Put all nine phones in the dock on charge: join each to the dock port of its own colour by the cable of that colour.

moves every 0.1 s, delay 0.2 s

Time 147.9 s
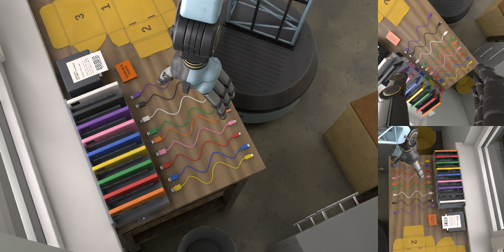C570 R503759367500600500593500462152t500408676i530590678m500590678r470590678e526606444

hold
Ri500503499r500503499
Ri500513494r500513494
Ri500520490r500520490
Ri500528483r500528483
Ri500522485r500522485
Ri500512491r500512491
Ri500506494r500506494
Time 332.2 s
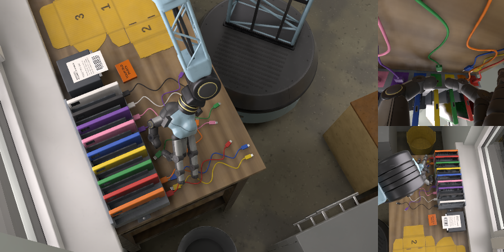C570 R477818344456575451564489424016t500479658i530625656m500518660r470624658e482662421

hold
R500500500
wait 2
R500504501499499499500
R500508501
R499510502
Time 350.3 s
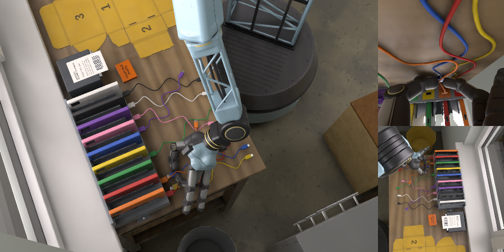C570 R489824329443575466539488409008t500483658i530625657m500514661r470626656e500672400

R495504515500497500500
R498504509
R499502504500499500500
hold
hold
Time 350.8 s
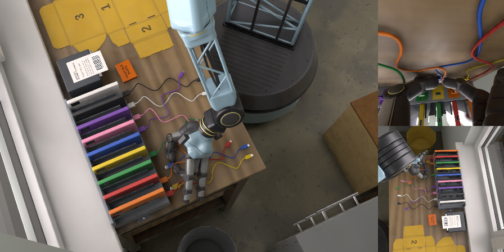C570 R487825336445575462545488411008t500483658i530625657m500515661r470626656e496670404

hold
Rt500499500i500500499m500501499r500499501
Rt500496500m500504499
Rt500495500i500502498m500505499
Rt500494500i500503497m500505499
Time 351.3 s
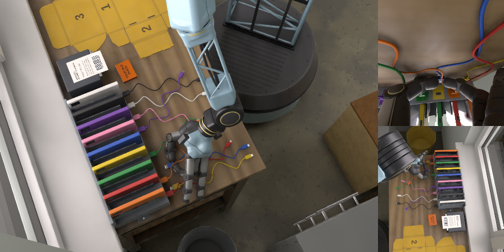C570 R487825336445575462545488411009t500483658i530623659m500515660r470626656e496670404

Rm500502500
Ri500503497m500499500
Rt500497501i500504496
hold
R500500499i500504495
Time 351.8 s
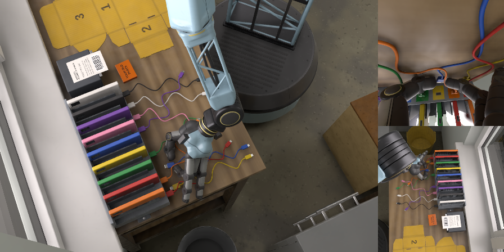C570 R487825336445575462545488411017t500478657i530622659m500519660r470625656e496670404

R500495497t500498502i500505495
R502489494t500499502i500505494e502492502
R504483490t500501501i500504496e505488502
R505481490t500502500i500503497e507486501
R501481496t500502499i500503498e505483504
R498483506e500484508
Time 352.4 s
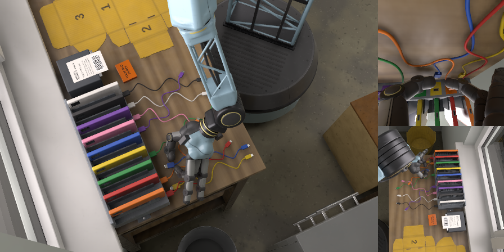C570 R488822334445575462545488411018t500477659i530622659m500518660r470625657e497667405

R495489510
R496495508t500501500
R498499504
hold
hold
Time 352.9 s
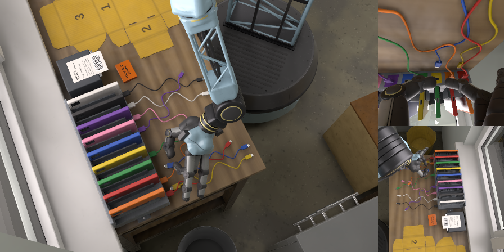C570 R487815335445575462545488411017t500479658i530624657m500518660r470625657e497661408

hold
hold
R500503502500503500500
R501506504500506500500
R501510505500511500500
R501512504500515500500
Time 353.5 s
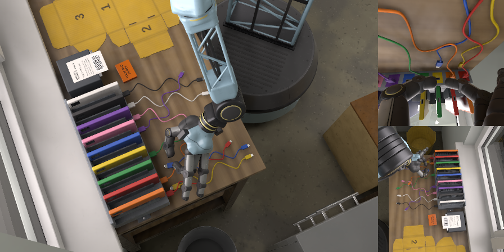C570 R487815336445575463544488411016t500479658i530625657m500518660r470625657e497661407

R501516499500511500500
R501517494500505500500e501520490
R500515494
R498510494500501500500
R499508497
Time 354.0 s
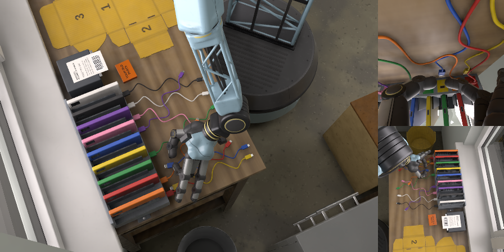C570 R487822336440575473528488405016t500479658i530625657m500518660r470625657e500668402

R500507499
R500504500
hold
hold
Rt500502501m500497501
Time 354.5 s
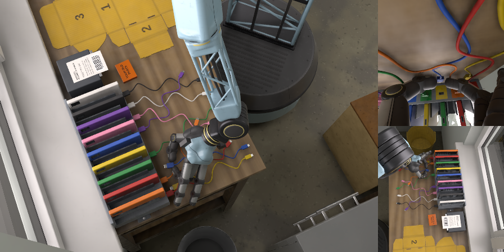C570 R487825335439575473527488404015t500480657i530625657m500518660r470625657e500672400

Rt500504501m500495501
Rm500495500
Rt500504501m500494500
Rt500501499i500499501m500494497r500499501
Rt500509495i500494505m500483490r500494505
Rt500516490i500493506m500473481r500493506
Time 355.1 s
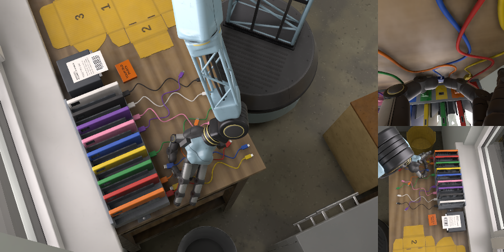C570 R487825335439575474527488404010t500482658i530625657m500515661r470625657e500672400

Rt500519489i500492506m500470479r500492506
Ri500492506r500492506
Rt500519488i500492506r500492506
Ri500492506m500469478r500492505
Rr500492505
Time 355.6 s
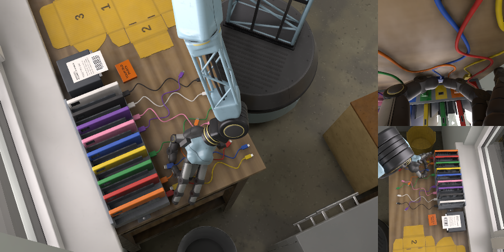C570 R487825335439575473527487404008t500482658i530619661m500514661r470616664e499672400

Ri500492506r500492505
Rt500520488r500492505
Rt500520487r500492505
Ri500512490r500515490
Ri500515486r500517489
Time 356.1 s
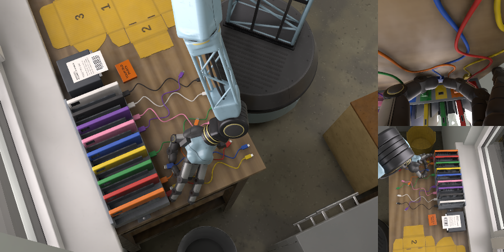C570 R487825335440575472527487405008t500482658i530617663m500514661r470604671e499672401

Ri500515486r500517488
Ri500506494r500514488
Ri500498502r500507493
Ri500495505
Rr500505495
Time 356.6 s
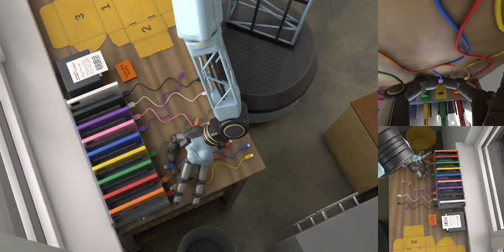C570 R487825335439575473527487405008t500483658i530632650m500514661r470621661e500672400

hold
hold
hold
R502497502
R504490505
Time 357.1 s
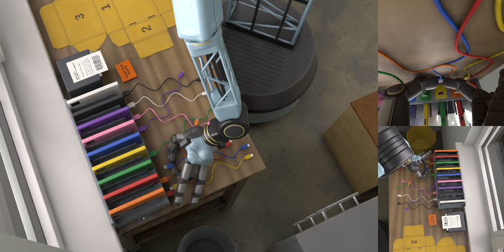C570 R487825335439575473527488404008t500483658i530627655m500514661r470624658e500672400

R504480508
R502473511e499475513
R495475518502498500500e495474517
R489481525505496500500e493475519
R484489529507493501500
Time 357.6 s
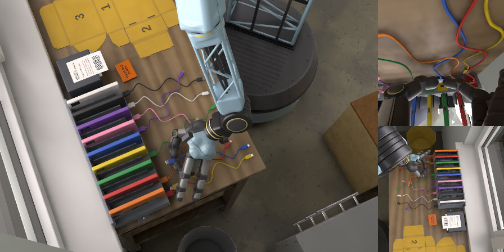C570 R488818338439575473527488405008t500483658i530627655m500514661r470624657e500665403

R483497530507492501500
R481504527507493501500
R481508522506494501500
R483511513504496500500e489505507
R485512506503498500500
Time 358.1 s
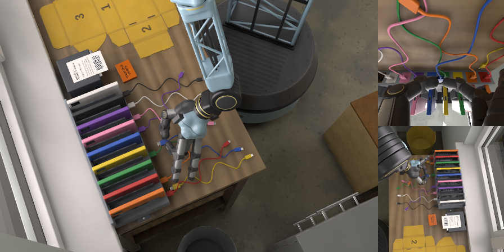C570 R481814352441577474538498407008t500483658i530627655m500514661r470624657e497656411

R489509501
R493506499
R496503499
R497502499
hold
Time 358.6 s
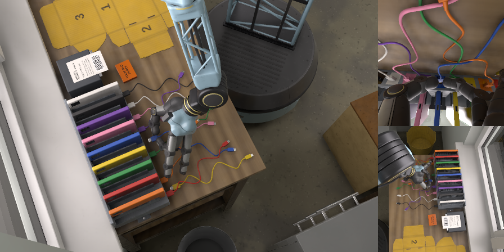C570 R474818355442578475542502409008t500483658i530627655m500514661r470624657e493658413

R500500500
hold
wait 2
R499498499
R497496498499499499500
R496497498
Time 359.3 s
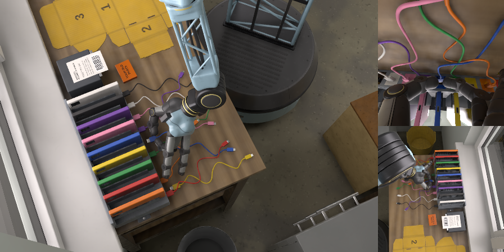C570 R473819355442578475541502409008t500483658i530627655m500514661r470624657e493659413

R497499499500500500500
hold
R500500499
hold
hold
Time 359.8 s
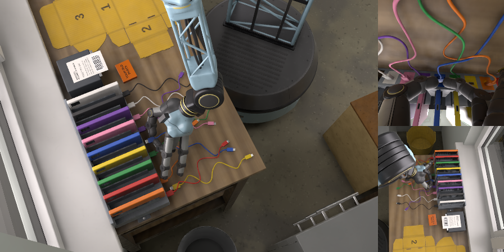C570 R472818354442578475542502409008t500483658i530627655m500514661r470624657e493658413

hold
hold
R499500500499500499500
R498501500498500499500
R497501500
R498501499499500500500
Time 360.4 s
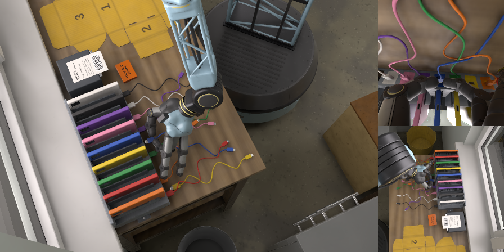C570 R472818354443578474542501409008t500483658i530627655m500514661r470624657e492658414

R498501498
R497501498
R497501499
R496500498
R496501498
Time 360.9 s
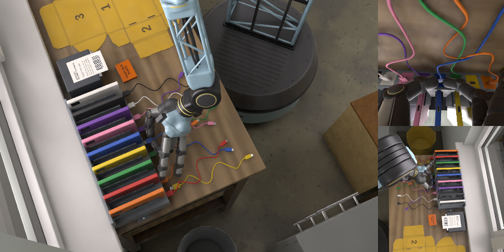C570 R470819353443578473542499409008t500483658i530627655m500514661r470624657e491659414

R500500500
hold
hold
hold
hold
hold
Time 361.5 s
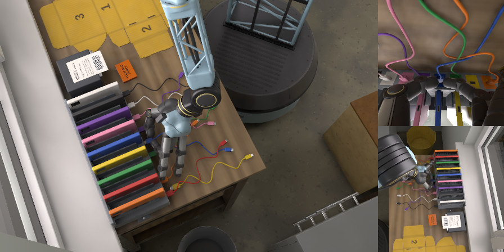C570 R471819353443578473542499409008t500483659i530627655m500514661r470625657e491659414

R498501499
R497501499
hold
R497500499
hold
